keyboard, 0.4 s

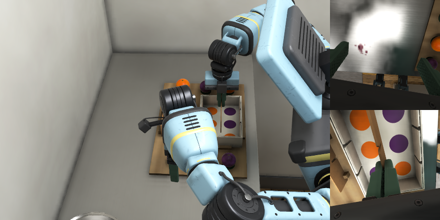R 132 1048 1207, 0 100 -1, 99 0 -10, 2. L -16 916 827, 0 100 0, 25 0 97, 110. Base. Camera 2074, -4 66 75, 100 6 0

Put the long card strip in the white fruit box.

R> a1 f20 i1 x2
